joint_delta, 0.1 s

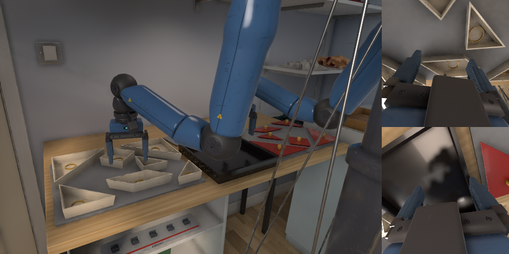R joints -30 15 94 0 -109 30, 464 6 85, 0 0 -100, 0 -100 0, 94. L joints 44 1 112 0 -113 -45, 335 459 84, 0 0 -100, -2 -100 0, 94. Torso joints 734. Base. Camera -385 472 438, 90 -27 -33, -28 -96 3

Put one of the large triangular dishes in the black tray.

R551489493500518450500 L516556411500533429460 B500500500
